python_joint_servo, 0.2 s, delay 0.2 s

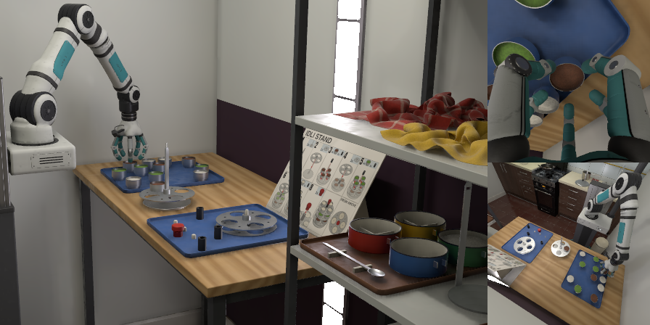R joints -36 33 108 6 35 -43, 481 326 69, 3 9 -100, 28 96 10, 67, tips 0 -42 147, 40 -13 146, 24 33 146, -24 34 147, -40 -13 146. Torso joints 724. Base. Camera -348 -2233 707, 45 86 -24, 89 -46 2
arm.servo_j([-0.629, 0.571, 1.882, 0.106, 0.612, -0.744])
arm.gripper.move(0.067)
arm.move_thumb(0.000, -0.042, 0.147)
arm.move_index(0.040, -0.013, 0.146)
arm.move_middle(0.024, 0.033, 0.146)
arm.move_ring(-0.024, 0.034, 0.147)
arm.move_little(-0.040, -0.013, 0.146)
torso.move(0.724)
base.move(0.000, 0.000, 0.000)

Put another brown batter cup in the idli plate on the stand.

arm.servo_j([-0.626, 0.621, 1.890, 0.116, 0.551, -0.760])
arm.gripper.move(0.057)
arm.move_thumb(0.000, -0.037, 0.147)
arm.move_index(0.036, -0.012, 0.146)
arm.move_middle(0.021, 0.029, 0.146)
arm.move_ring(-0.021, 0.030, 0.147)
arm.move_little(-0.036, -0.012, 0.146)
